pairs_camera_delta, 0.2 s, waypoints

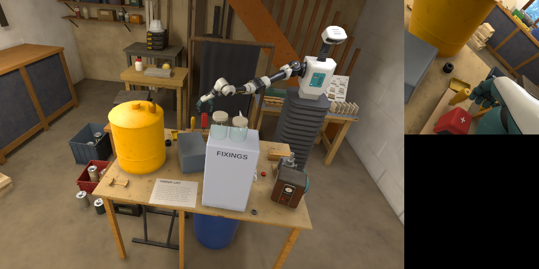R 23 -174 1611, -5 82 57, -100 -2 -6, 66, tips 15 7 124, 21 87 125, 4 88 125, -12 88 122, -27 90 109. Base. Camera 1038, 5 -82 -57

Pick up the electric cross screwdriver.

position x=+0 y=-1 z=+0 rotation rx=+0.0 ry=-0.1 rz=+0.1 grip=+1 thumb thumb_x=+0 thumb_y=+0 thumb_z=+0 index index_x=+0 index_y=+0 index_z=+0 middle middle_x=+0 middle_y=+0 middle_z=+0 ring ring_x=+0 ring_y=+0 ring_z=+0 little little_x=+0 little_y=+0 little_z=+0 | base forward=+0 left=+0 turn_left=+0.0
